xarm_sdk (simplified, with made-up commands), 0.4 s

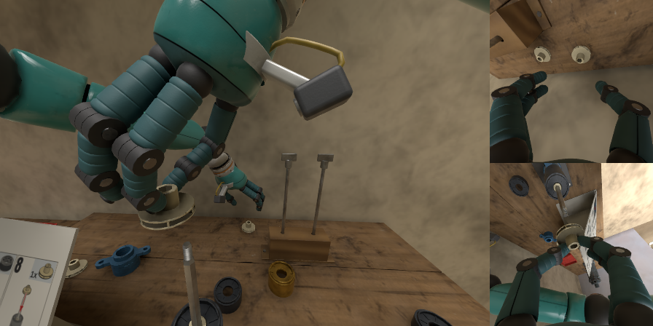R 330 81 315, -1 50 -86, -93 31 19, 18, tips 0 -10 144, 12 16 146, -12 32 147. L 649 24 111, 36 -36 -86, 41 89 -20, 74, tips 0 46 145, 12 -45 147, -12 -45 147. Base. Head 3 17. Camera 201 5 373, 96 5 -29, 5 -100 0
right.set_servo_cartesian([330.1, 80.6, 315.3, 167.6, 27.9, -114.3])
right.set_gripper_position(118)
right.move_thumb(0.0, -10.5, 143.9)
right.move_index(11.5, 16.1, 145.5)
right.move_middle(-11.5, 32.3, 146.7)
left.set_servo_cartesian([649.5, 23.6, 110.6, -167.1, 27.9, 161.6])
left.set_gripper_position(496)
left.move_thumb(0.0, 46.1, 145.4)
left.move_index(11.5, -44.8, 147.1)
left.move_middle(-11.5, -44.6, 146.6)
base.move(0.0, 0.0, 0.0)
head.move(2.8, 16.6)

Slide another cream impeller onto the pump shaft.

right.set_servo_cartesian([330.3, 80.3, 315.7, 167.6, 28.0, -114.3])
right.set_gripper_position(18)
right.move_thumb(0.0, -3.4, 140.2)
right.move_index(11.5, 6.9, 142.7)
right.move_middle(-11.5, 32.0, 146.7)
left.set_servo_cartesian([674.2, 16.9, 80.2, -166.4, 27.6, 171.7])
left.set_gripper_position(495)
left.move_thumb(0.0, 46.5, 145.4)
left.move_index(11.5, -45.4, 146.8)
left.move_middle(-11.5, -44.0, 146.6)
base.move(-0.1, 0.1, 0.0)
